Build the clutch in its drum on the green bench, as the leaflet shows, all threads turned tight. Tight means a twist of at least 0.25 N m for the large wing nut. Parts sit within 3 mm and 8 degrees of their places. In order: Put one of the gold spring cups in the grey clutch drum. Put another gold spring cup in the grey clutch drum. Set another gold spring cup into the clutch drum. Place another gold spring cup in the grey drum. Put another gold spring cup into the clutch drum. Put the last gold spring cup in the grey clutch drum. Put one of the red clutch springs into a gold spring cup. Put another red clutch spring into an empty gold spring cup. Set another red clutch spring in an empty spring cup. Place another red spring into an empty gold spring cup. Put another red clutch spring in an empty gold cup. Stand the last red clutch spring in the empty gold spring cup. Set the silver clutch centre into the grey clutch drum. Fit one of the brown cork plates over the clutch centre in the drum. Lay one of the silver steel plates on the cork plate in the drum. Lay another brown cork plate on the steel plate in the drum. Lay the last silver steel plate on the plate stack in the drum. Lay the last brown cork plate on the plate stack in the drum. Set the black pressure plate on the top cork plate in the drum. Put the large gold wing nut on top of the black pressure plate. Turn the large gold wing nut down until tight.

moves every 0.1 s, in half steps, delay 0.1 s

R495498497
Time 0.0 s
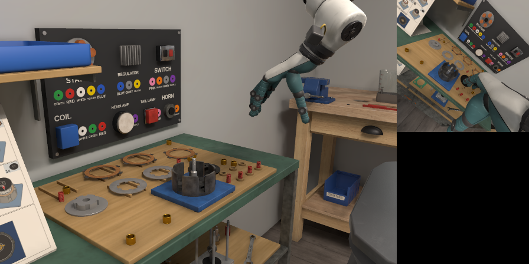C516 R543544442500600500416500554096t515488623i521606624m504606625r487607622l472604602e627450440

hold
hold
Re496496503
Re488486502
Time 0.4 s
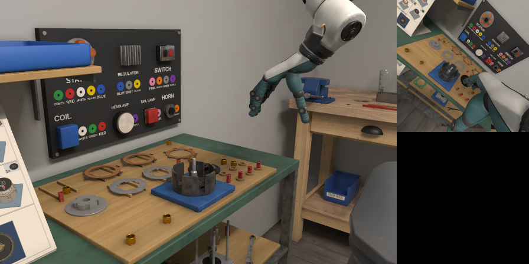C516 R543544442500600500416500554096t515488623i521606624m504606625r487607622l472604602e626449439

R497498496e482480501
Re478476499
R497500496e471472498
Re465468497
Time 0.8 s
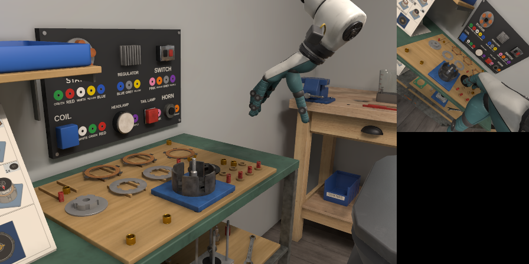C516 R543544442500600500416500554096t515488623i521606624m504606625r487607622l472604602e620442439

Re459464494
Re452460491
Re446460488
Re443462486
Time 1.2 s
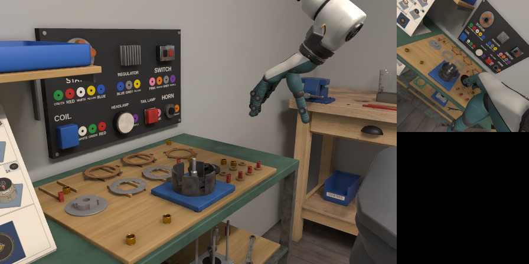C516 R543544442500600500416500554096t515488623i521606624m504606625r487607622l472604602e610432436

Re443466486
Re450472487
Re458480490
Re469486495
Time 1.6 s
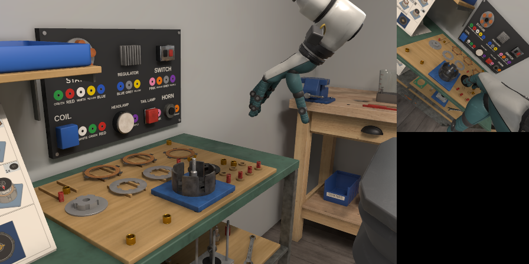C516 R543545442500600500416500554096t515488623i521606624m504606625r487607622l472604602e598425432

hold
Re488496500
hold
R497496496
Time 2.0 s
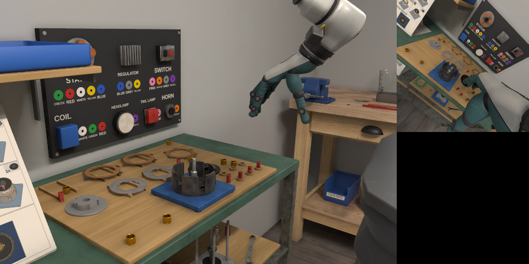C516 R543545442500600500416500554096t515488623i521606624m504606625r487607622l472604602e594424432

hold
hold
Rt504500500i500499500m500503499r500503499l499502499
Rt505514501m500517495r498517493l497506496
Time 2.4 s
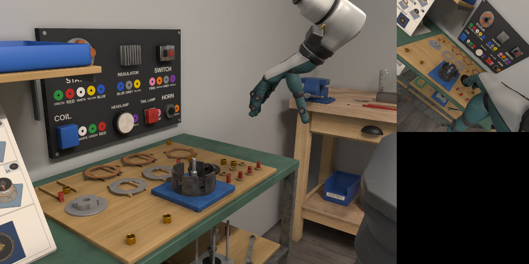C516 R543545442500600500416500554096t516488623i521605624m504607625r487607621l472605602e595424432

Rt503523503i501485504m500518495r498517492l496505497
Rt501531502i501482504m500517494r498517491l497505496
Rt500526500i500482503m500512495r498513492l497505496
Ri500486501m500509496l498505496
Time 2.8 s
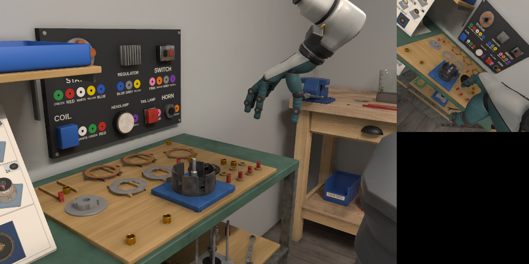C516 R543545442500600500416500554074t519519626i522587628m504629618r485629611l468610599e595424432

Ri500488500m500507497
Ri500490499m500506498l499505496
Ri499493499m500505498l499505496
Ri499494499l499505496
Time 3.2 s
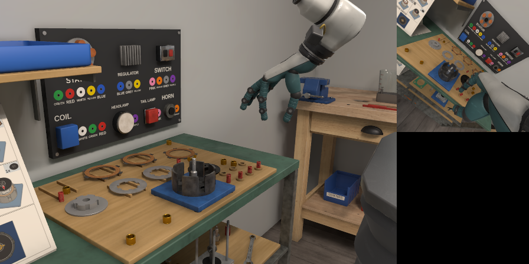C516 R543545442500600500416500554064t520527625i521573628m504638615r484633608l466615594e595424432

Ri500494498l499503497
Ri500495498
Ri500496499
hold
Ri500499500
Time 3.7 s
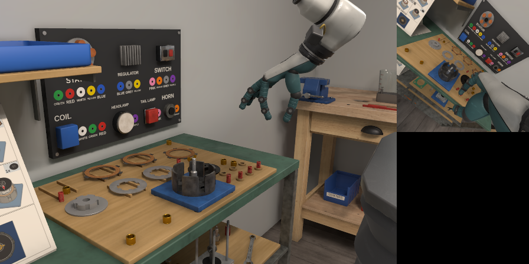C516 R543545442500600500416500554060t519527625i521566626m504639614r484633608l465618591e595424432

R497496494
R497496492
hold
hold
hold
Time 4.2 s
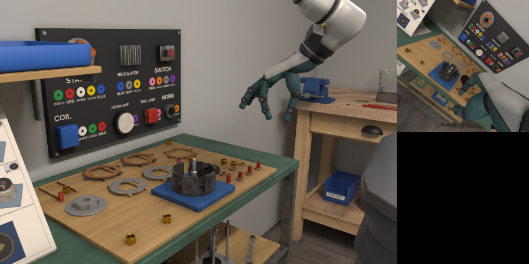C516 R543544441500600500416500554060t519527625i521566626m504639614r484633608l465618591e594423431

hold
hold
R499498496498502500500
R499498494496504503500
R499498492494506503500
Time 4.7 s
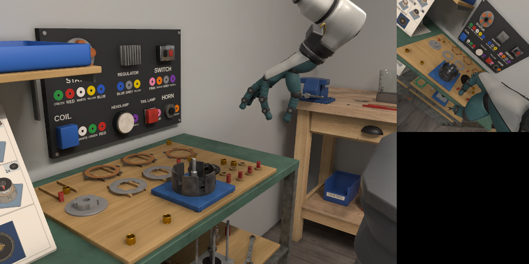C516 R543544441499600498417500555060t519527625i521566626m504639614r484633608l465618591e596424432

R498500488492508503500
R496500486488512504500
R496502484485514506500
R496500484483516509500
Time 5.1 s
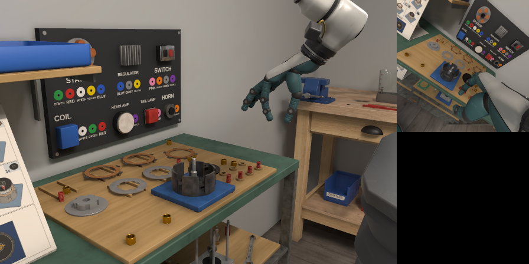C516 R543545439496599490421503562060t519527625i521566626m504639614r484633608l465618591e598425434

R498500484481518509500
R495500481479522509500e527516518
R493500477475524510500e523516517
R490498475473524510500e531524520
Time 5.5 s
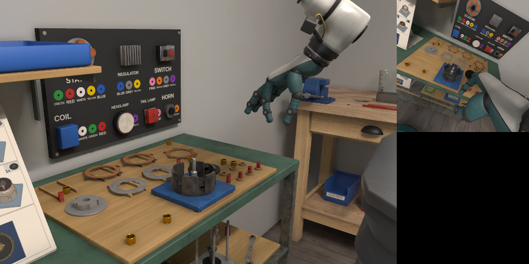C516 R542545435486596476431509572060t519527625i521566626m504639614r484633608l465618591e605429437

R486496476470526513500e540530522
R484494474466528515500e542534522
R482492472464530515500e545540520
R480488473462530516500e547544517
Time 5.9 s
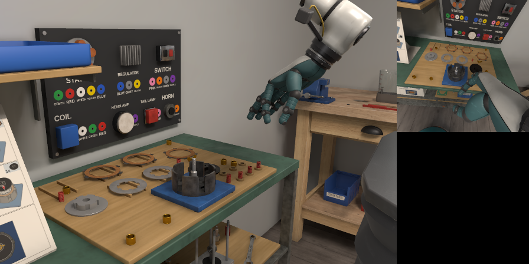C516 R539543430470585457446522581060t519527625i521566626m504639614r484633608l465618591e614436441

R476484471458532518500e547546517
R472478472457534521500e547550517
R468476476453534521500e548556513
R465470479451534522500e548560513
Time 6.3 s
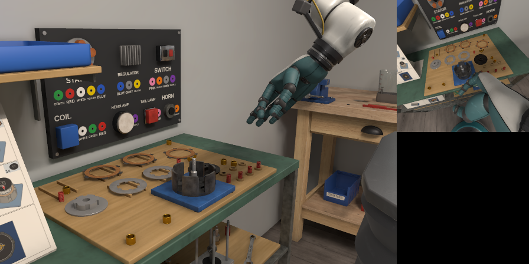C516 R533539424447563443462542582060t519527625i521566626m504639614r484633608l465618591e624446445

R463462483447536524500e548564511
R462460488445536526500e548570509
R463454495443536527500e545572503
R462450502439536527500e543576502
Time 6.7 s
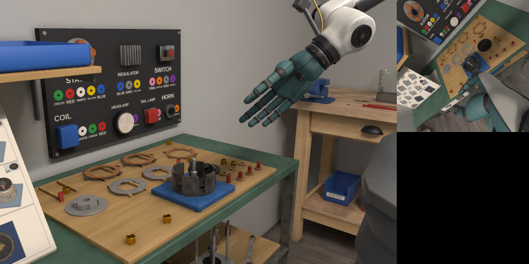C516 R525529422423527442473568568060t519527625i521566626m504639614r484633608l465618591e635460446

R463444512438536530500
R468444519436536530500
R474444526436536532500
R479444535434536532500
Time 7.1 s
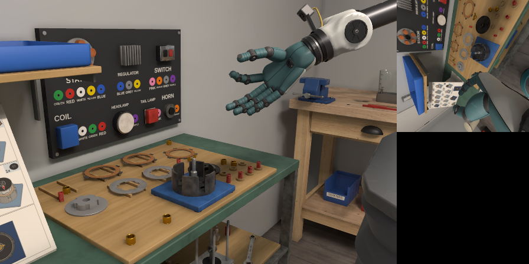C516 R519515428408484463470588537060t519527625i521566626m504639614r484633608l465618591e643478445

R484446545430534533500
R490452552428534535500
R497462559426534535500
R504468566426532535500
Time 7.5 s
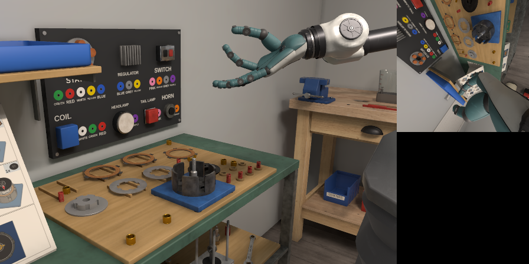C516 R517504442412453504453588498060t519527625i521566626m504639614r484633608l465618591e647496440

R509480572424532536500
R513494573423530538500
R517506572423530538500
R519522570422528536500
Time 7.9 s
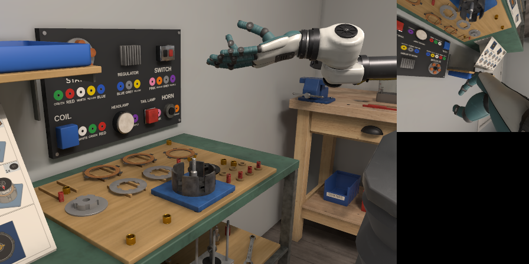C516 R522502460432448552428561467060t519527625i521566626m504639614r484633608l465618591e648517431

R520538568420526536500e477598443
R517552562418524536500e469598438
R515564560416524537500e463584443
R511564557422522532500
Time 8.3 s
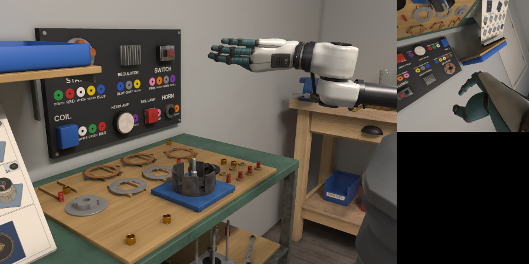C516 R527515477456478587410515458060t519527625i521566626m504639614r484633608l465618591e642536419

R506558554435518524500
R502550554444514516500
R499544551449510512500
R499540545453508509500
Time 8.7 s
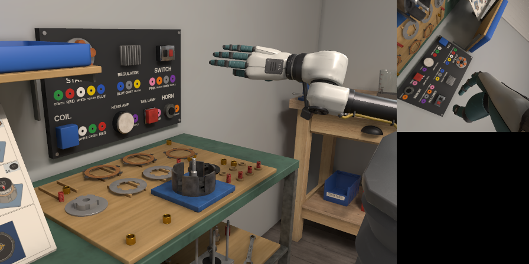C516 R529528489466514593406486468060t519527625i521566626m504639614r484633608l465618591e636541417

R498538539456508506500
R497538535456508505500
R494540529456506505500
R494542525455506507500
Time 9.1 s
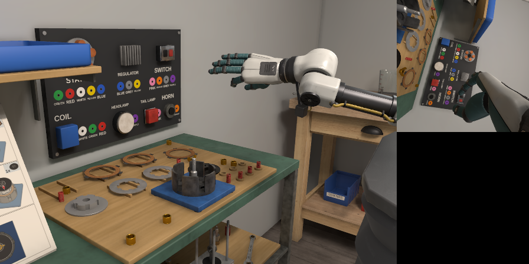C516 R529538497470542585406473480060t519527625i521566626m504639614r484633608l465618591e631541421

R491544522452506505500
R488544516450506505500
R483542507450506505500
R477540497450504505500
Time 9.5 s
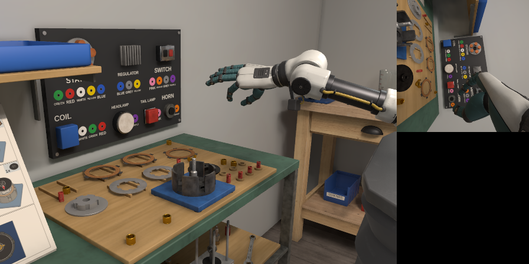C516 R526549500471569566406465496060t519527625i521566626m504639614r484633608l465618591e625540424

R472536490450502505500
R469532482450498503500
R466526475452496503500
R460518465450494505500
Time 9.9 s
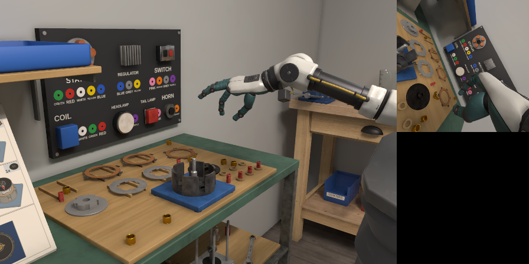C516 R520558496469588537407464509060t519527625i521566626m504639614r484633608l465618591e616541426

R454512460450494505500
R451504455452490503500
R450498451456488503500
R450492449458488502500
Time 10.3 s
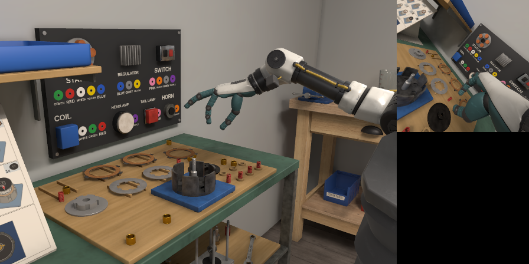C516 R509560485466594502407466515060t519527625i521566626m504639614r484633608l465618591e604540428

R454486448462488502500
R456480450466486503500
R460478451470486502500
R465476455474486502500
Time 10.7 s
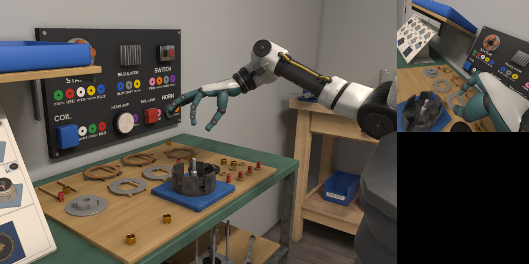C516 R500558474466590474406469515060t519527625i521566626m504639614r484633608l465618591e593538428

R469476456478486501500
R474476461482486501500
R479476465484488500500
R481478470486490500500
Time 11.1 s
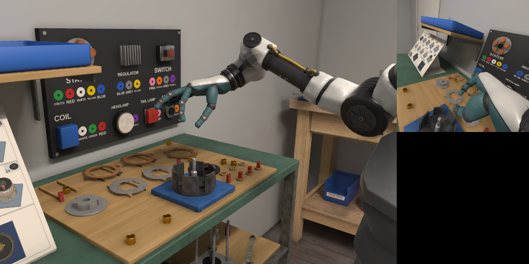C516 R494553465469585458405470510060t519527625i521566626m504639614r484633608l465618591e586536428

R486480474488492502500
R489484479492492501500
R494486485494494501500
R496490488
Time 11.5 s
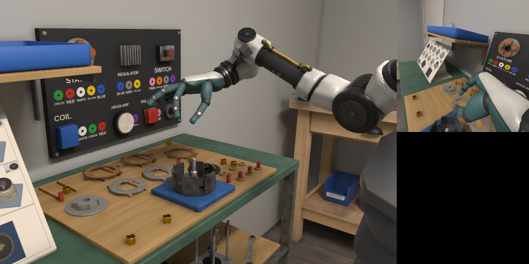C516 R491550461471582450405470506060t519527625i521566626m504639614r484633608l465618591e582535428

hold
R499496496500500500500
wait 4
R504496497
hold
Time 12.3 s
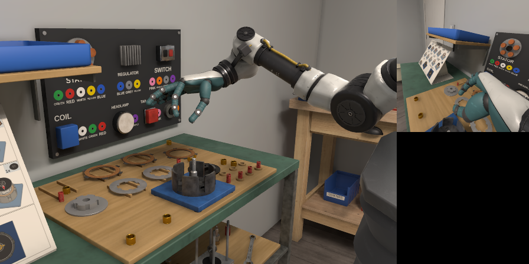C516 R491550460471581449405470506060t519527625i521566626m504639614r484633608l465618591e582535428

hold
R502496498
hold
R502496498
R516496510502508498500
R532494526501516496500
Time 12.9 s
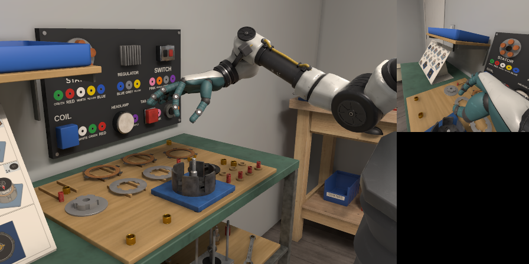C516 R492549461471581450405470507060t519527625i521566626m504639614r484633608l465618591e584535429

R553496543501526492500
R565496555502532490500
R569496558502534490500
R569494558502536490500
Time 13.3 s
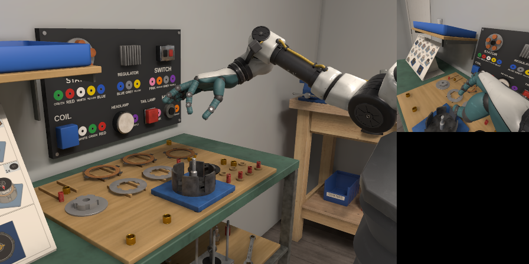C516 R503549472467584457406476526060t519527625i521566626m504639614r484633608l465618591e598535432

R569496558501536490500
R567496559501536490500
R558496548501530492500
R544496536501522492500
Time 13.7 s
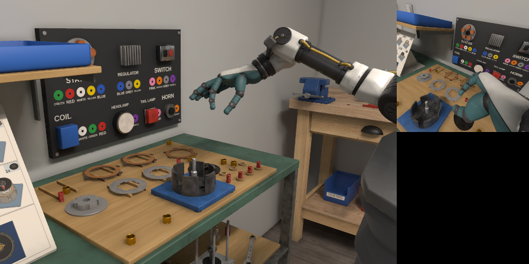C516 R518549485463587467415483550060t519527625i521566626m504639614r484633608l465618591e614531436

R523496519501512496500
R507496507
hold
R499496496
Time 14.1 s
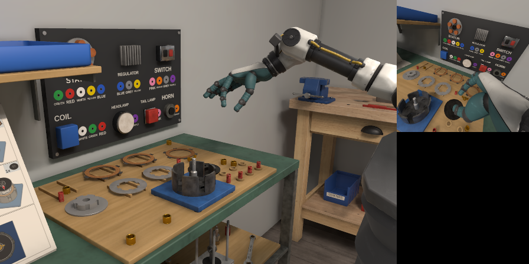C516 R522549490463588470419484556060t519527625i521566626m504639614r484633608l465618591e616529436

hold
hold
B500498503
B499494508
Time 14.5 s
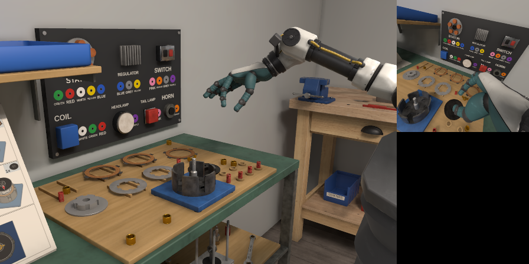C516 R522549489463588470418484556060t519527625i521566626m504639614r484633608l465618591e616529437

B498489515
B498485522
B497480529
B497475536
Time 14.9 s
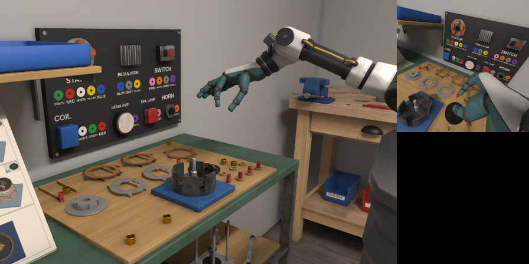C516 R516549490465588468415484550060t519527625i521566626m504639614r484633608l465618591e614529443

B496471541
B496468547
B496465551
B496461555
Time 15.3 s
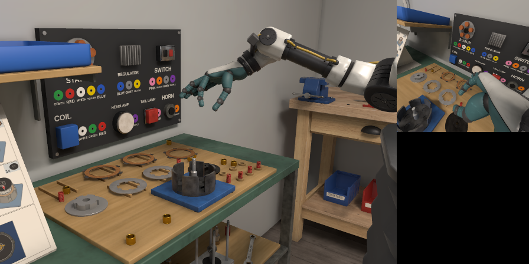C516 R503549490470588463409484538060t519527625i521566626m504639614r484633608l465618591e606529458

B495459558
B495458562
B496456564
B496454565
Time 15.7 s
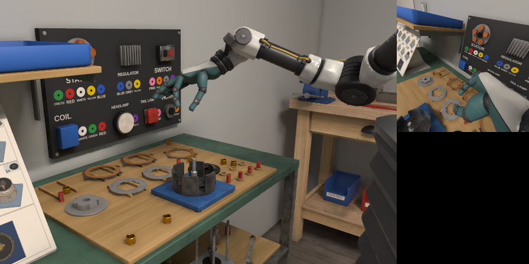C516 R486549487477588458403484520060t519527625i521566626m504639614r484633608l465618591e594529475

B495454566
B495454566
B495455564
B495456563
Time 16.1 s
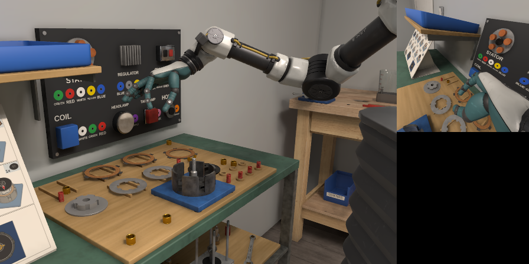C516 R469549481486588454401484500060t519527625i521566626m504639614r484633608l465618591e576529491

B496458561
B496461557
B496463553
B496466549
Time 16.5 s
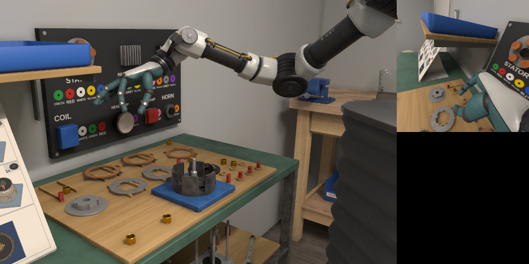C516 R455549473494588453403485482060t519527625i521566626m504639614r484633608l465618591e559530501

B496469545
B496473539
B497477534
B498482527
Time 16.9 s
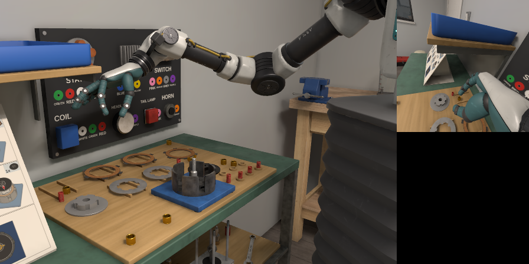C516 R446549465500588452406484470060t519527625i521566626m504639614r484633608l465618591e546530506

B498486520
B498491513
B499496506
hold
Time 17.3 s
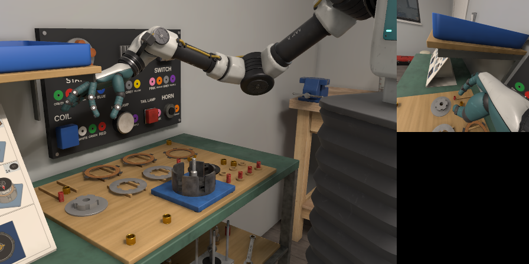C516 R443549462503588452407485466060t519527625i521566626m504639614r484633608l465618591e541530508

hold
hold
hold
R488520498502508498500
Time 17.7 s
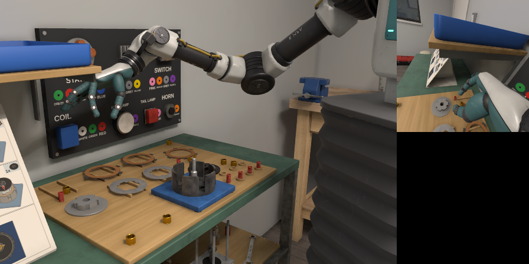C516 R443549462502588453407484466060t519527625i521566626m504639614r484633608l465618591e541530508

R473542494503518495500
R459564486505526493500
R451576485507532493500
R447584484507534491500
